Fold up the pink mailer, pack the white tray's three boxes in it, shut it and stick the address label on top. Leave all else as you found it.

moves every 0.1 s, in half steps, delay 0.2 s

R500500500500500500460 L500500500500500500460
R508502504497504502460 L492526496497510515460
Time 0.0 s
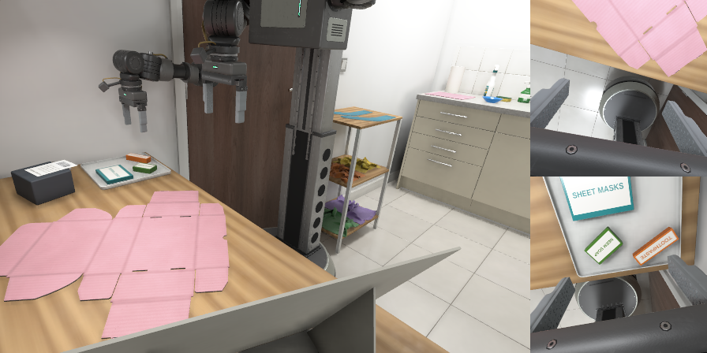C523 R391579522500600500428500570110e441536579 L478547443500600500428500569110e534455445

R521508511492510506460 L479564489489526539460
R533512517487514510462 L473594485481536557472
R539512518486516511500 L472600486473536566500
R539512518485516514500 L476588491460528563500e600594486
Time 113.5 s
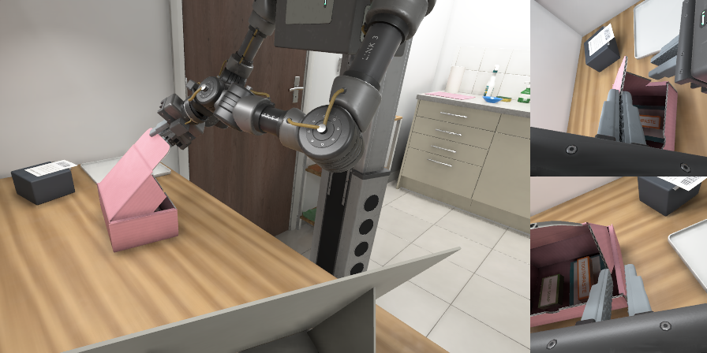C523 R419583471430558458448499585014e468541566 L430563451420554525559571537002e533541386

R442458453576480504497 L501502498498500503500
R447470449580476501500 L509516504490500520500e531522522
R452482448579472499497 L520532513477500535500e555538540
R451494440575464494500 L536550533469504549500
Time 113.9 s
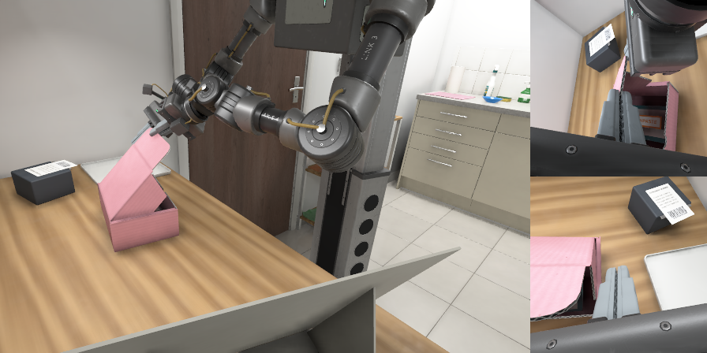C523 R409575464433571479438462569001e454536550 L430563450417551522556574537002e534542387

R449510432576456489500 L539552535459502560500
R450530425570446483500 L534558524456502565500
R454538423561438479500 L525562509455498564500
R458550425547432475500 L517546506467498548500
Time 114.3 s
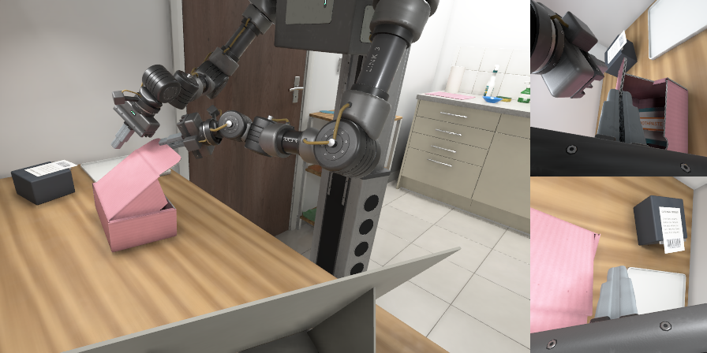C523 R401575454440580496424443531000e454536533 L435572455406528517531593521002e543548395

R463558429533430474500 L510522506482498524500
R469564437521432475500
R477568443511438479500
R490568456504446483500
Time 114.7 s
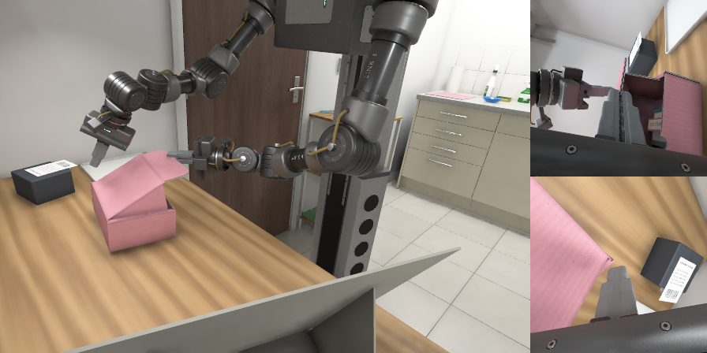C523 R392586439456590497413457474000e456531507 L438579456401505513506600504002e547552406

R502566468498456485500
R520560477497472491500
R535552475 L500500500
R534536481 L497512498494500510500
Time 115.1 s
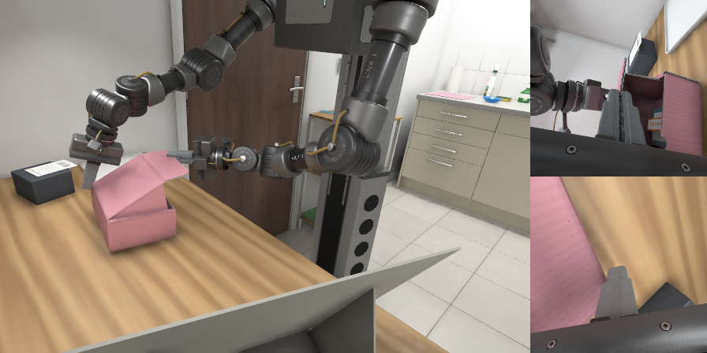C523 R391597433467594488420466450000e454525500 L438579456401506513506600504002e547552406

L494528498488502519500
R510508499 L488542492488502516500
L482550491495502504500
L472550484510500485500
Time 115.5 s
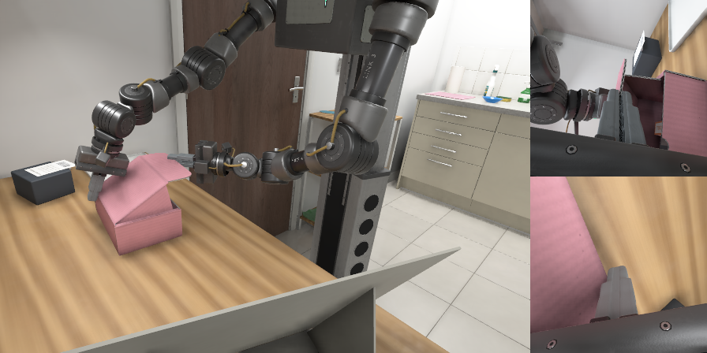C523 R395602430467593486422465448000e456523496 L438582456401498513498600499002e547552409

L468548480520500468522
L471534479519498470500
L479520484511498479500
hold
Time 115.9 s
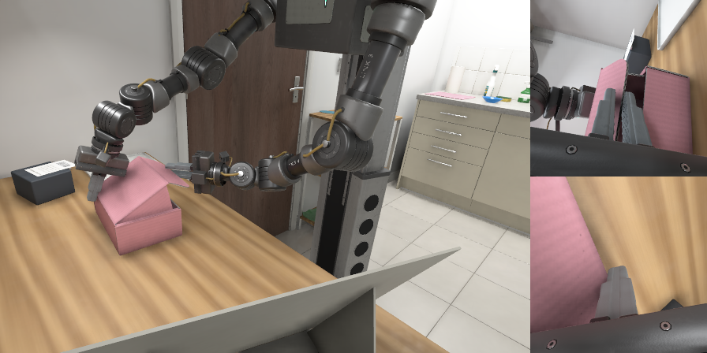C523 R395602430467593486422465448000e456524496 L436590454401506514507600505016e545552411

L492502497504500493509
L491510496515500476500
L487518491530500453505
L487516491541500436500
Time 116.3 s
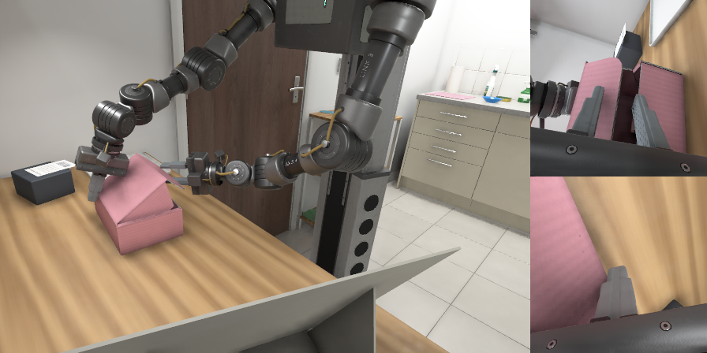C523 R395602429467593486422465448000e456524496 L434591453402511514512599508035e544552410

L490512489541500436500e480478435
L492506490535500446500
L490504489524498459500
L492504490514498474500
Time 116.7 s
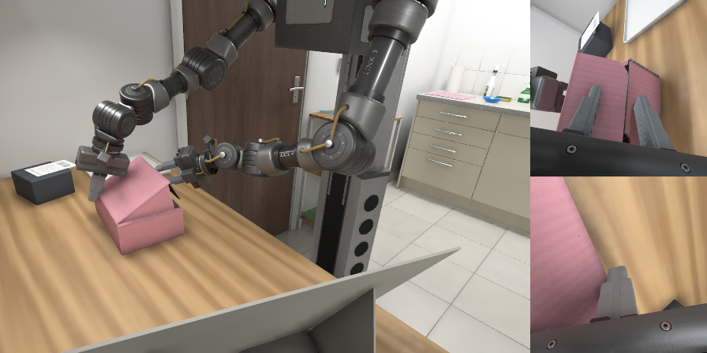C523 R396602429468594486422465448000e456524496 L433593453411541521546584529039e543549401

hold
hold
hold
R501504503492500509500 L500510500502500497500
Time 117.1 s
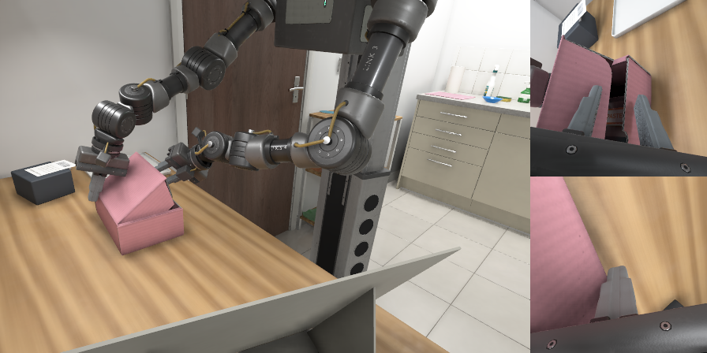C523 R396602429468594486422466448000e456523496 L432594452418552524557574536039e540547397

R499502502485500519500 L502518501
R499502502482500524500 L505526503503500495500
R499502502485500524500 L508522505503498495491
R499502502486500522500 L516506508
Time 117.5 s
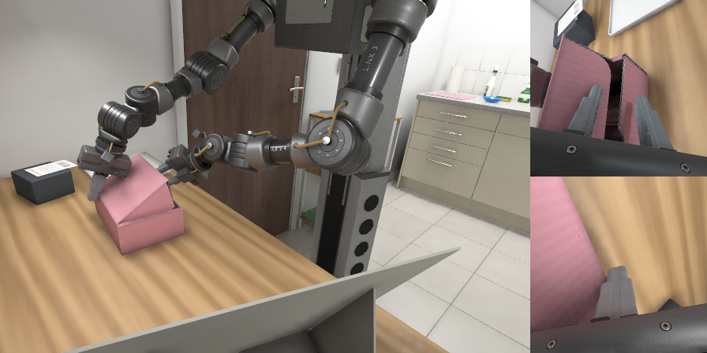C523 R395601429460589480426456450000e458529502 L433596452419553525559572537039e540547397

R499502502485498519500 L527486506506496499470
R501504503488498516500 L533460490521478492500
L532442473543456485476
R501504503496500507500 L514428452560438477500
